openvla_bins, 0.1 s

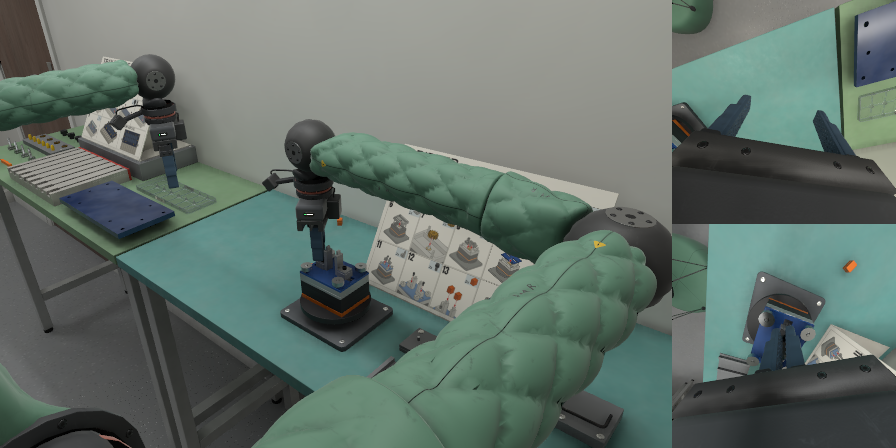R -32 52 1001, 5 89 46, 15 -46 87, 7. L -356 -108 1169, 5 89 46, -29 -43 86, 88. Camera 1487, -5 -89 -46

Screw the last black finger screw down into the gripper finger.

128 128 129 129 151 140 0 128 128 128 128 128 128 204
